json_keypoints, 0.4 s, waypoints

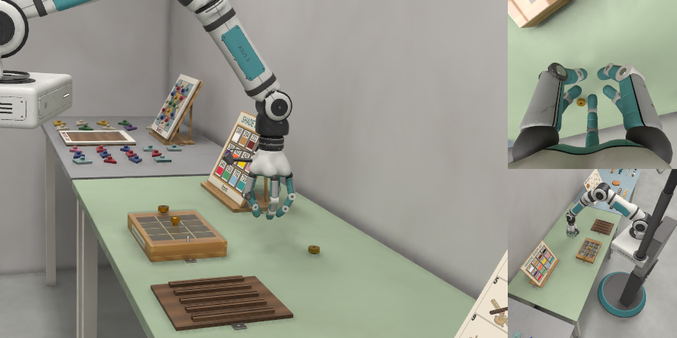R 631 171 945, 0 0 -100, 87 48 0, 38, tips 0 -27 147, 26 -9 146, 16 22 147, -16 22 146, -26 -8 146. Base. Camera 515 -1425 1394, 5 98 -21, 100 -4 6
{"arm": {"points": [631.3, 170.8, 1064.9, 605.7, 156.9, 945.0, 656.3, 184.9, 944.9], "thumb": [0.0, -26.7, 146.6], "index": [25.7, -8.7, 146.4], "middle": [15.9, 21.5, 146.5], "ring": [-15.9, 22.3, 146.3], "little": [-26.1, -8.4, 146.4]}, "base": [0.0, 0.0, 0.000]}

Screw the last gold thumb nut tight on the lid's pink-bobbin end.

{"arm": {"points": [720.3, 134.0, 1058.6, 709.8, 107.0, 938.5, 730.4, 161.3, 938.6], "thumb": [0.0, -26.8, 146.6], "index": [25.6, -8.9, 146.6], "middle": [16.9, 21.7, 146.5], "ring": [-16.1, 23.0, 146.2], "little": [-26.2, -8.5, 146.4]}, "base": [0.0, 0.2, 0.000]}
